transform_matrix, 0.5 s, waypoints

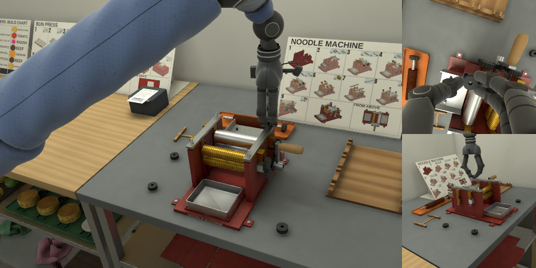R 474 -876 186, 1 0 -100, -94 35 -1, 17, tips 0 -20 176, 15 19 177, -15 20 178. Base. Camera -506 -666 760, 85 -1 -52, -7 -99 -11
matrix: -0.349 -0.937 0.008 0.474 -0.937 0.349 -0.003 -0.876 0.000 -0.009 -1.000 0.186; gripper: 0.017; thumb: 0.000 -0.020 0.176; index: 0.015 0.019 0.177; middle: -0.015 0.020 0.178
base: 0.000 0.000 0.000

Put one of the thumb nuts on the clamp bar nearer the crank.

matrix: -0.982 -0.187 0.004 0.471 -0.187 0.982 -0.002 -0.877 -0.004 -0.003 -1.000 0.185; gripper: 0.003; thumb: 0.000 -0.012 0.173; index: 0.015 0.013 0.175; middle: -0.015 0.010 0.175
